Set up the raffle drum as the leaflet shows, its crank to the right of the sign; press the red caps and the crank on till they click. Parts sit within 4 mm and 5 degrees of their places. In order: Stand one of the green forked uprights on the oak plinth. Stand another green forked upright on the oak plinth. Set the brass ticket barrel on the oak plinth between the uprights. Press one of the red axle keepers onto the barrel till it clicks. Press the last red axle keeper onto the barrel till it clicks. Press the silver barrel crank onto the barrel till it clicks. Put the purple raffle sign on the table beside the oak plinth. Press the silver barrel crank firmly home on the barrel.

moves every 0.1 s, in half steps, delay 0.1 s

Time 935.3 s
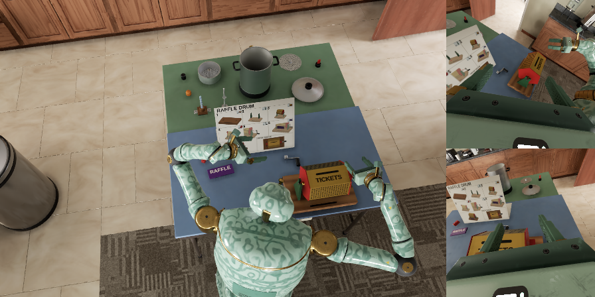C562 R629863428476542587596500526072e659870316 L522833429581548532543486411110e431858434

hold
hold
hold
hold
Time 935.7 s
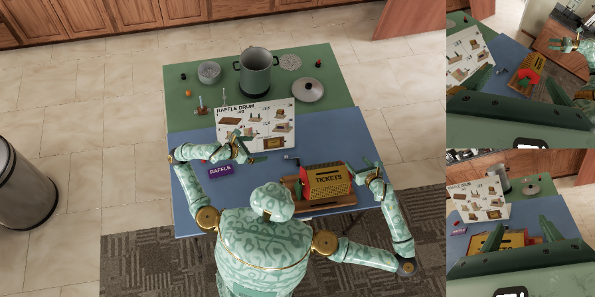C562 R629863428476542587596500527072e659870316 L522833429581548532544486411110e431858434

L486518508501504502466
L469538518502510503500
L454558529502516506500
L446572535502520506500
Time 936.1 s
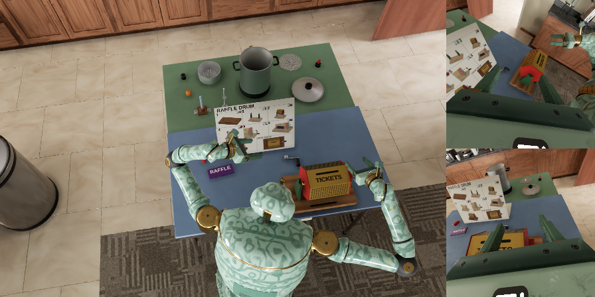C562 R629863428476542587596500527072e659870316 L515842433583550526536489407076e425866431

L436584542503522508500
L430592547504524509500
L427596546503524510500
L427596546503524510500e446546433
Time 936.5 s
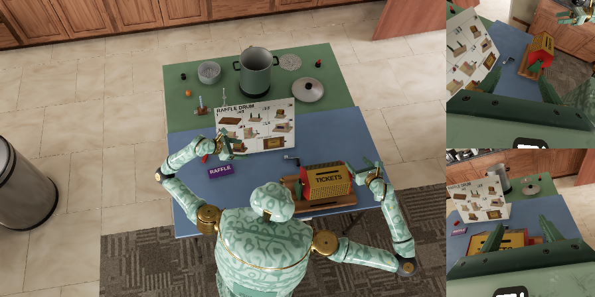C562 R629863428476542587596500527072e659870316 L500861443583554513520492402076e410882418

L426596547506526511500
L424598549506526511500
L424598549503526510500
L426596547503526510500
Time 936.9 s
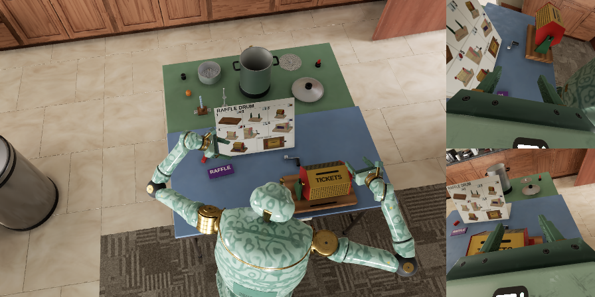C562 R629863428476542587596500527072e659870316 L484882454581559499501496400076e402887406

L426598547504526512500
L424598549504524512500
L424598549504524509500
L424596549504526509500
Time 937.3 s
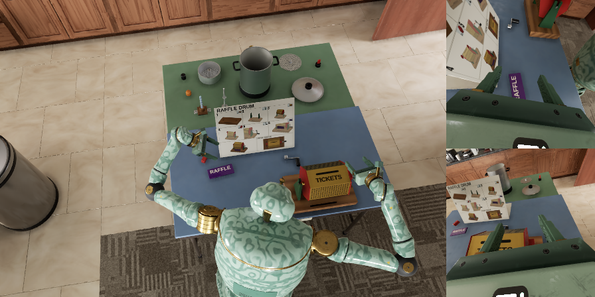C562 R629863428476542587596500527072e659870316 L468902464576564487483499401076e402888406

L429590545504524512500
L435584543504522512500
L441574538504520509500
L452564533503518508500
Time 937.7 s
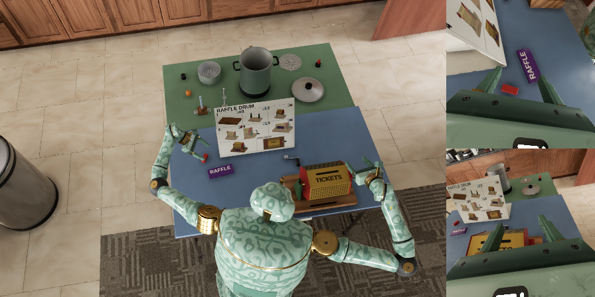C562 R629863428476542587596500527072e659870316 L456918472570568478470500405076e407888413

L468558524502514506500
L483554515502510506500
L501544504
L512534499
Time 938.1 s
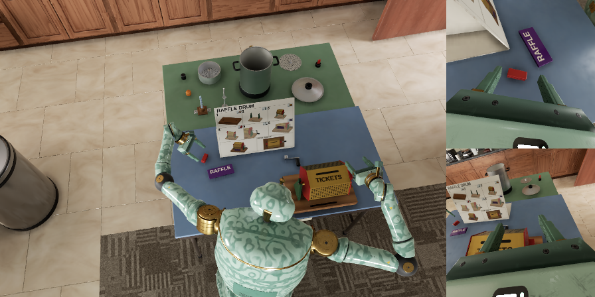C562 R629863428476542587596500527072e659870316 L452930475566570473463500407076e411890417

L510518497
hold
hold
hold
hold
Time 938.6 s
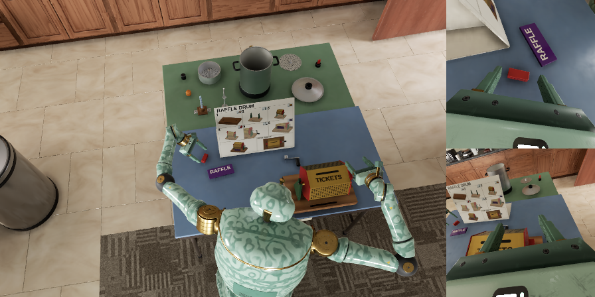C562 R629863428476542587596500527072e659870316 L453932475566571474463500407076e412891417

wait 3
L508518497501502502500
L515536497
L516540495
L512528496
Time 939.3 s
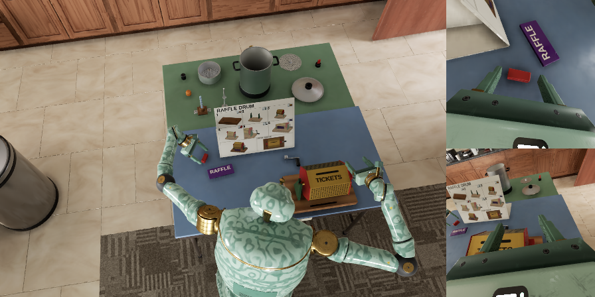C562 R629863428476542587596500527072e659870316 L455937475565571473462500408076e413894417

L506514495
hold
hold
L500500500500502500460
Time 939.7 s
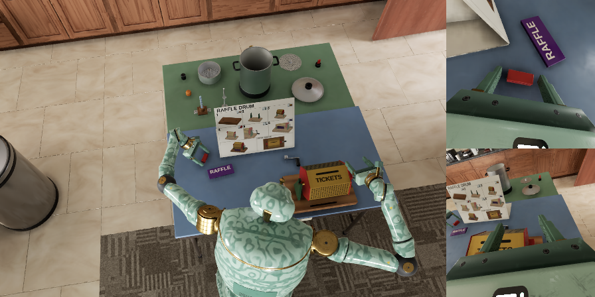C562 R629863428476542587596500527072e659870316 L457940474565571473462500407076e413895417

L500500500500502500460
L502500499500500500460
L499498498500500500490
L499494498500500500490
